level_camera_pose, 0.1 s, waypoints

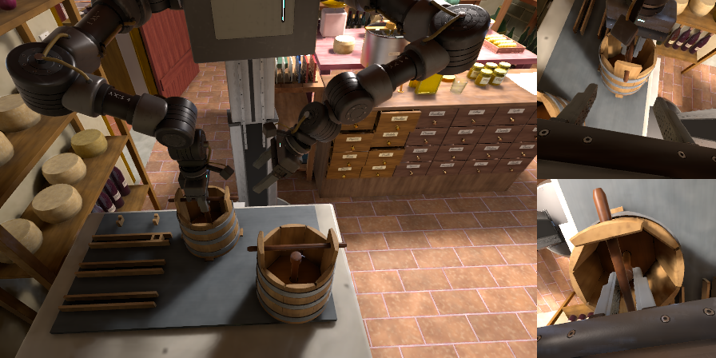R -186 612 530, 2 100 1, 4 1 -100, 19. L -32 512 536, -67 74 -2, -4 0 100, 80. Base. Camera 774, -1 70 71, 100 1 0
R454653382502600501504501400019 L492628384433574498496500600080 B500500500

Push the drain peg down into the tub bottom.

R454651383502600500504500400041 L492628384433575497496500600080
